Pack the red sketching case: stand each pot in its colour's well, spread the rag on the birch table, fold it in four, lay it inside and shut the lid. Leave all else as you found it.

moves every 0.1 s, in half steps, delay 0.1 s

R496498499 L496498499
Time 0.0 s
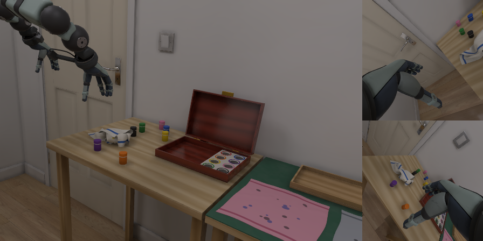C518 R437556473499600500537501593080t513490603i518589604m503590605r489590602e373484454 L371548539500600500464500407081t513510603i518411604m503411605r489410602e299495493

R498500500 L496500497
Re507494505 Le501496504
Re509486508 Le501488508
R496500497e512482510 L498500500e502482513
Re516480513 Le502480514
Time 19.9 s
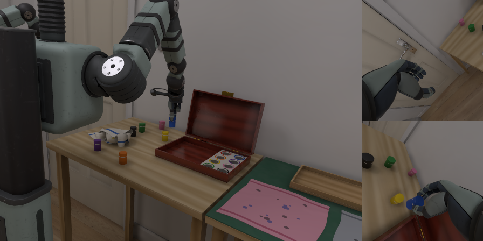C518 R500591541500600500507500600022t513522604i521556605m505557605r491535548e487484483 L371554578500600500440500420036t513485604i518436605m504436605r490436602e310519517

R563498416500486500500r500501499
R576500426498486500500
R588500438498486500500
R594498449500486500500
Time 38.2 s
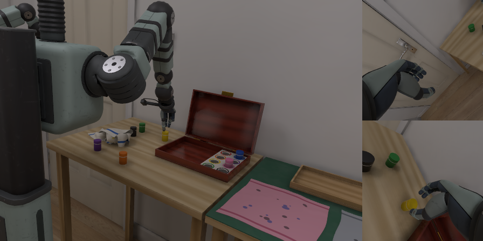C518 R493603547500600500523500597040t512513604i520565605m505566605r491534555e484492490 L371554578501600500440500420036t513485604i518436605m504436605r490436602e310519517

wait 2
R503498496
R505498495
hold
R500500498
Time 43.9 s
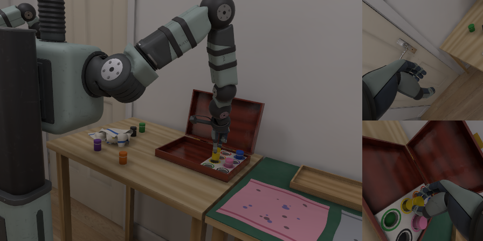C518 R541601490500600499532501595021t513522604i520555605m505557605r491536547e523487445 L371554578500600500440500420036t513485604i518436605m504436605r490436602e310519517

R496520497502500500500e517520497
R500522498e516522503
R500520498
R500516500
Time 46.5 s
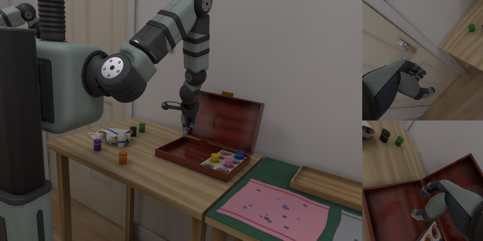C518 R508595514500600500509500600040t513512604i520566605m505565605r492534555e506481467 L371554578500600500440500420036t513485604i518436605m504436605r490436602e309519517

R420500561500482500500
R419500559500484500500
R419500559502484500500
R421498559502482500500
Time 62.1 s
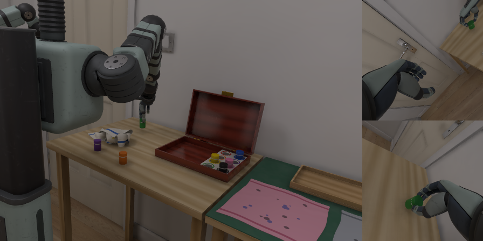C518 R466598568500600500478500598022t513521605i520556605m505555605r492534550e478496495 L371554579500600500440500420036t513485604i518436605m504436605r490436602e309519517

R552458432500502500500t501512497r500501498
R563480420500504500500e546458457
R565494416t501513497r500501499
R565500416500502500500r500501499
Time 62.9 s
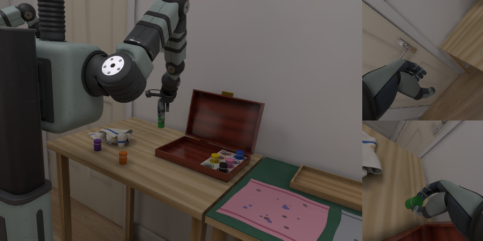C518 R492591535500600501482499598022t512521604i520556605m505555605r492536547e499482474 L371554578501600500440500420036t513485604i518436605m504436605r490436602e309519517

R565498416498502500500i499492498m499493497
R563500416498504500500
R563500416
R565498416500502500500
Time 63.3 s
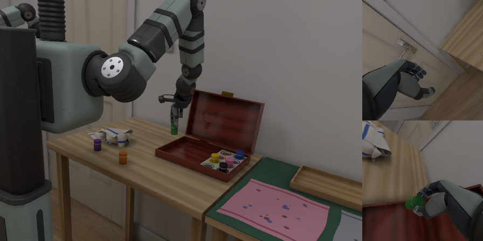C518 R506591517500600500484500599021t512521604i520556605m505554605r492536547e510480460 L371554578501600500440500420036t513485604i518436605m504436605r490436602e309519517

R565498416500504500500
R563500418
R563500418500502500500
R563500416500504500500
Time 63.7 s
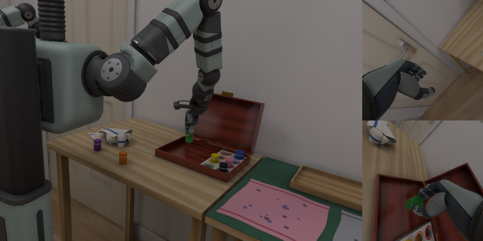C518 R520591499500600501486499599021t512521604i521556605m505554605r492536547e517480444 L371554578500600500440500420036t513485604i518436605m504436605r490436602e309519517

R563504418e512506457
R555522428498502500500e517518485
R544538443498502500500e530532491
R526542466m501494498
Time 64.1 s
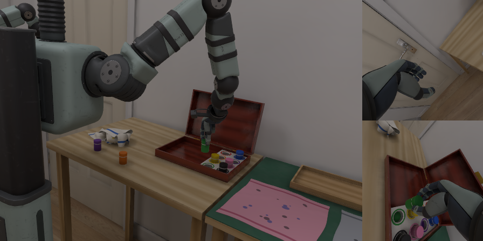C518 R531593484500600500488500599021t512521604i521556605m505554605r492536547e520482438 L371554578500600500440500420036t513485604i518436605m504436605r490436602e310519517

R510536488
R503520496
hold
hold
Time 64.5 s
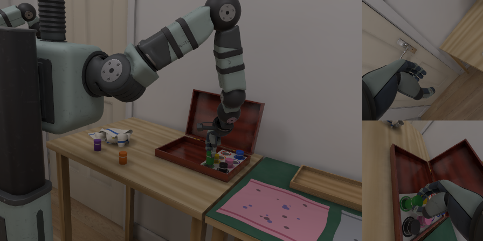C518 R535601479500600500488500599021t512521604i521556605m506555605r492536547e525488437 L371554578500600500440500420036t513485604i518436605m504436605r490436602e310519517

R498498500
hold
hold
hold
hold
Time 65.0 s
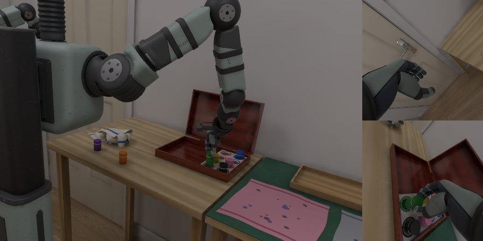C518 R535601479500600500489500599021t512521604i521556605m506555605r492536547e525488437 L371554578500600500440500420036t513485604i518436605m504436605r490436602e310519517

hold
R496500499t502514497i498492498m499494498
hold
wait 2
R496504497
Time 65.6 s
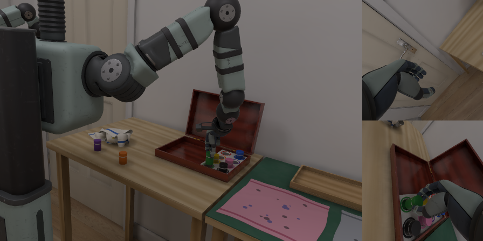C518 R535601480500600500489500599021t513521605i520556605m505554605r492536547e525488438 L371554578500600500440500420036t513485604i518436605m504436605r490436602e310519517

R494512497
R496520499
R498522500
R500520500
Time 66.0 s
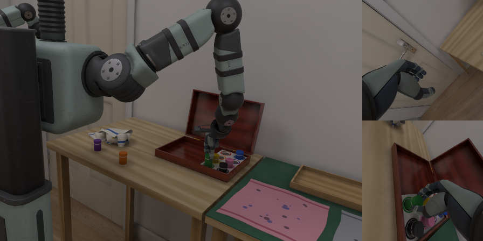C518 R534604480500600500489500599021t513521605i520556605m505554605r492536547e528492438 L371554578500600500440500420036t513485604i518436605m504436605r490436602e310519517

R500514500
R500510500
hold
R498504500
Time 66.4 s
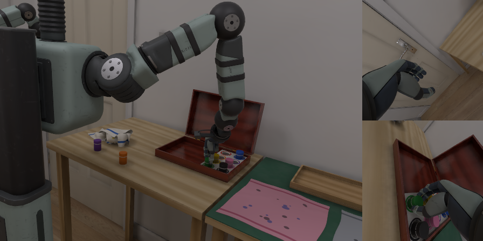C518 R534607480500600500489500599021t513520605i520555605m505554605r492536547e529494438 L371554578500600500440500420036t513485604i518436605m504436605r490436602e310519517

hold
Ri499494498m500496498
hold
Rt501511497i499495499m500497499 L502498498t500502500i500498500m500498500r500498500
R500502498t500504499i500498500m500499500 L517500495498500498500t500505500i500495500m500495500r500495500
Rt500499500i500500501m500500501 L538500490495500493500
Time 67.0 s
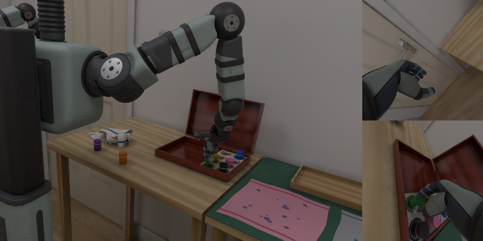C518 R534607480500600500489500599022t513520605i520555605m505554605r492536547e529494439 L371554578501600500441500420038t513486604i518435605m504435605r490435602e310518517

R500500498i500501500m500501500 L563500487492500488500
L586502483489498484500i500499500r500499500
R498498498t500499500i500501500m500502500 L597504480487498483500
R498494498t500498500i500503500m500503500 L599502479487500481500
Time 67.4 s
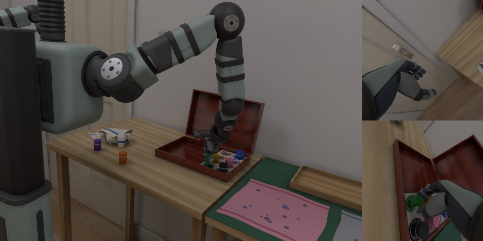C518 R534607480500600500489500599025t513518605i520556605m505555605r492536547e529494439 L384555576509599494441500419046t513490604i518431605m503431605r490431602e313513520

R498480498t500494500i500507500m500508500r500499502 L599502479487500480500
R500462498502502500500t500494500i500508500m500509500r500498505 L599504479485498481500
R513448496500506500500t500497500r500498505 L599504479485498481500
R527442497500514500500r500499505 L599502479487498481500
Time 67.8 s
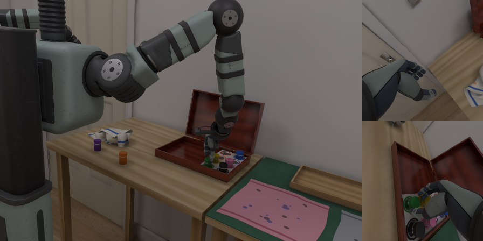C518 R534603480500600500489500599036t512513605i520563606m505562605r492535549e526490438 L407555572522596484442499419046t513490604i518431605m503431605r490431602e323505527

R545456496500524500500r500500504 L599502479487498481500
R562474493500532500500e490490512 L601504479487498480500e559498537
R570486494500534500500e497498518 L601504479487498480500e561504537
R570488496500536500500r500500501e501502504 L599504481487500481500e563504535
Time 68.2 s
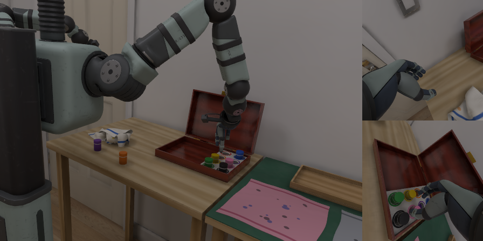C518 R546593479500600500509500600040t512513605i520565606m505565605r492534555e521484438 L433556567537589473443499418046t513490604i518431605m503431605r490431602e339502536

R570486494502536498500e505504497 L599504481487500481500
R568484492502536498500e504504499 L599504479487498480500
R570486492500536500500e504506501 L599502479487498481500
R570486494500536500500 L597504478487498481500
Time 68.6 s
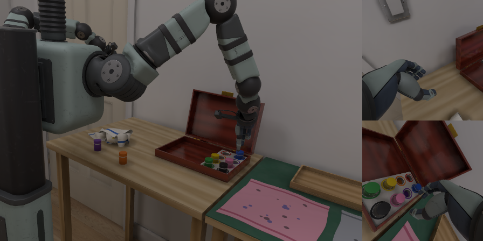C518 R560591478500600501533499594040t512513605i520565606m505565605r492534555e522484437 L454557563548581466443499418046t513490604i518431605m503431605r490431602e350503542

R564486495500534498500 L599504481487498481500
R558486496500530498500 L599504481485498481500
R543490495500524500500 L597504480485498479500
R527494497500516500500 L597504480487498480500
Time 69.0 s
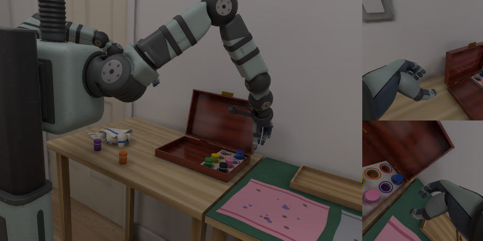C518 R575589477500600500556500583040t512513605i520565606m505565605r492534555e523485438 L477558559558570458444497417046t513490604i518431605m503431605r490431602e367507546

R513494498 L598506487489498484500
L599508491492498488500
L596510498495500493500
R496498499 L589510503
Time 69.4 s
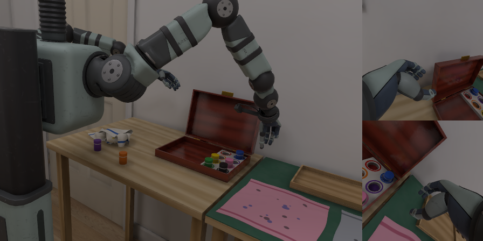C518 R579588476500600500562500579040t512513605i520565606m505565605r492534555e523486438 L500559556566558454445497417046t513490604i518431605m503431605r490431602e386514547

L566508503
L540504503
L516500503
hold
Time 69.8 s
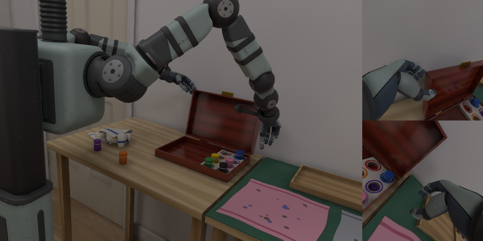C518 R579588477500600500562500579040t512513605i520565606m505565605r492534555e523486438 L516561557567557453444497417046t513490604i518431605m503431605r490431602e402518542

hold
hold
hold
hold
Li500501500
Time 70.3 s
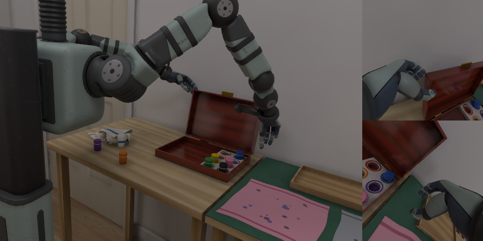C518 R579588477500600500562500579040t512513605i520565606m505565605r492534555e523486438 L516561557567557453444497417046t513490604i518431605m503431605r490431602e402518542

R496498499 L494500501
hold
R496498499
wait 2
L505504493
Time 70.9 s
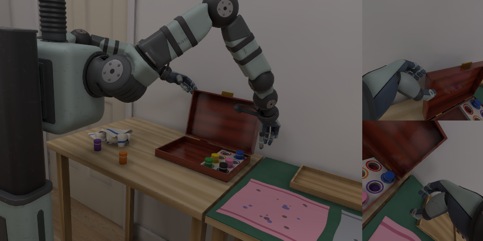C518 R579588477500600500562500579040t512513605i520565606m505565605r492534555e523486438 L516561558567557453444497417046t513490604i518432605m503431605r490431602e402519542

L514512488
L521518483500500498500
L525520482
L521516483
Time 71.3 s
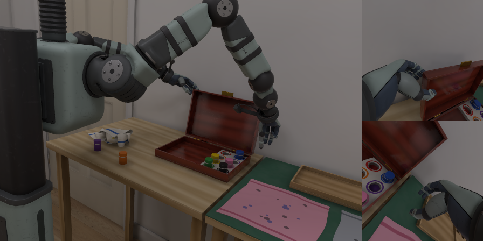C518 R579588477500600500562500579040t512513605i520565606m505565605r492534555e523486438 L520565555567557453444497417046t513490604i518432605m503431605r490431602e407522540

L513512484
L499502482505500497500e502514502
L486496477512500492500e484506511
L472494465516500489500
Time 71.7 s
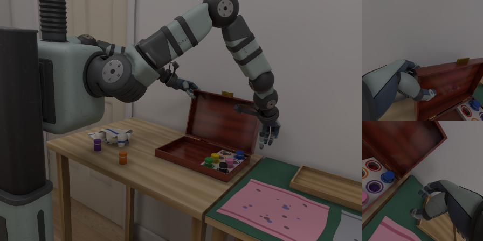C518 R579588477500600500562500579040t512513605i520565606m505565605r492534555e523486439 L523567552568557455444500417046t513490604i518431605m503431605r490431602e407523541

L464494451521500485500
L459496444523500484500
L459502442523500484500
L461506444523500484500
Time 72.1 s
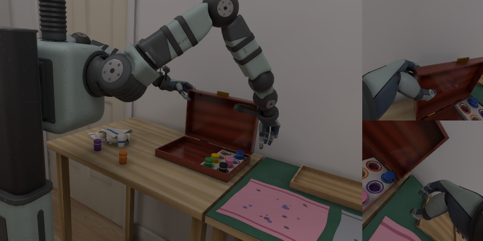C518 R579588477500600500562500579040t512513605i520565606m505565605r492534555e523486438 L515566541575556464446520418046t513490604i518431605m503431605r490431602e399522544

L463512447523500484500
L463520447523500484500
L464524449523500482500
L466528449523502482500e517542497
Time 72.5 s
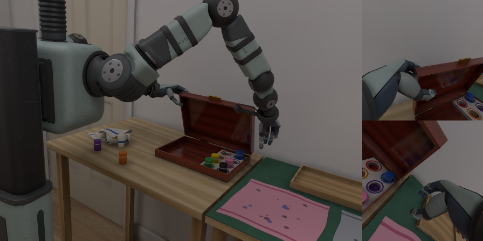C518 R579588477500600500562500579040t512513605i520565606m505565605r492534555e523486439 L508570530581552475450541424046t513490604i518431605m504431605r490431602e398525545

L467530454523502484500e523548494
L472528463519500487500
L479524472514500488500
L484520477512500490500
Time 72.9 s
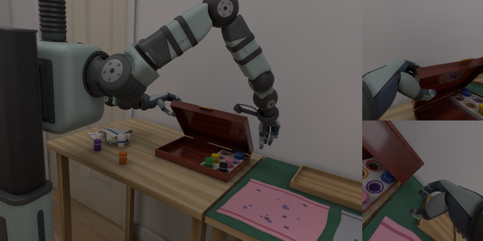C518 R579588477500600500562500579040t512513605i520565606m505565605r492534555e523486439 L502576521586547482454557432046t513490604i518432605m504431605r490431602e403535543

L487518480512500490500
L487516483512500490500
L488514486510500492500
L492506490
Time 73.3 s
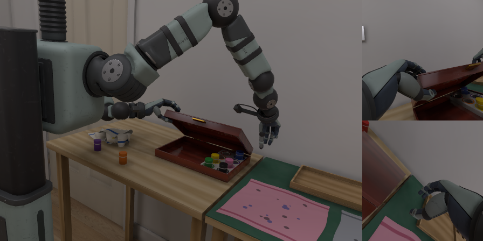C518 R579588477500600500562500579040t512513605i520565606m505565605r492534555e523486439 L500580517589544486458565437046t513490604i518432605m504431605r490431602e406542541

hold
hold
hold
R499498516500496500500 Lt500500501
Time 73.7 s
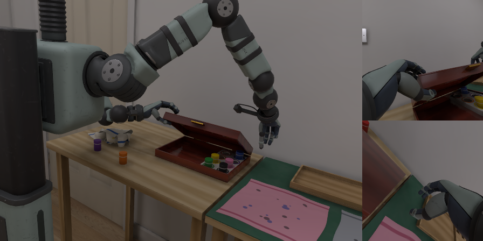C518 R579588477500600500562500579040t512513605i520565606m505565605r492534555e523486439 L499581516590542486459567438046t513490604i518432605m504431605r490431602e407544540

R503498539500490500500
R507500564500484500500 L498500500t500499501
R506502584500478500500
R497504597500472498500
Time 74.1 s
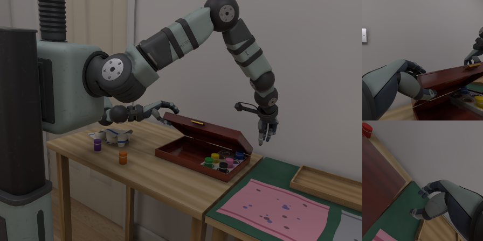C518 R580588487500600500554500584040t512513605i520565606m505565605r492534555e525488442 L499581516590542486459567438047t513491605i518432605m504431605r490431602e406544540

R486504601500470498500
R469504596500470500500
R454504591500470500500 Lt500498499
R440506585502472500500
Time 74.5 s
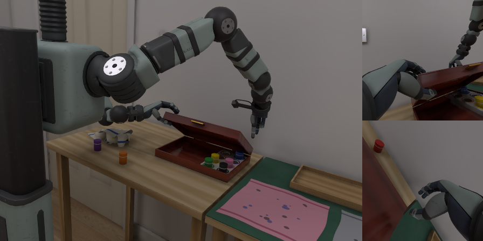C518 R577590509500600500533500594040t512513605i520565606m505565605r492534555e526495454 L499581517590542486459567438047t513491605i518432605m504431605r490431602e407544540

R432506577502472500500
R426506572500472498500
R424508572500472498500
R424508572500474500500
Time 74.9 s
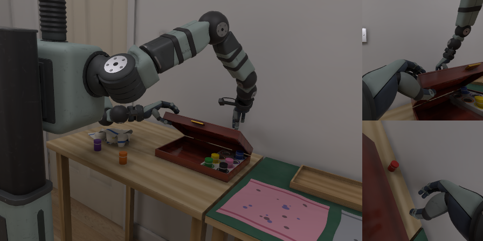C518 R560592529500600500510500600040t512513605i520565606m505565605r492534555e522498466 L499581516590542486459567438045t513489604i518432605m504431605r490431602e407544540

R424508572500474500500 Lt500501500
R424508572500472500500
R425510570500474500500
R432518563500476500500
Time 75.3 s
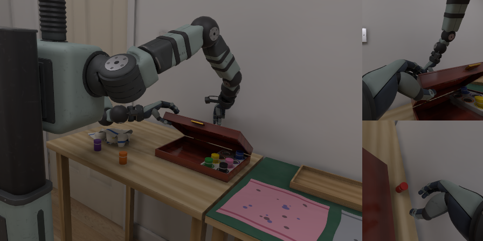C518 R544595545500600500489500599040t512513605i520565606m505565605r492534555e516502477 L499581516590542486459567438046t513490604i518432605m504431605r490431602e407544540

R444530553500478500500
R464536530
R484532511502496500500
R496516501 Lt500500501
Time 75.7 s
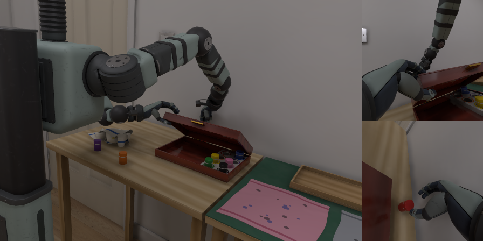C518 R536602553500600500479500598040t512513605i520565606m505565605r492534555e514510483 L499581517590542486459567438046t513490604i518432605m504431605r490431602e407544540

R498504498
hold
hold
hold
R499508496
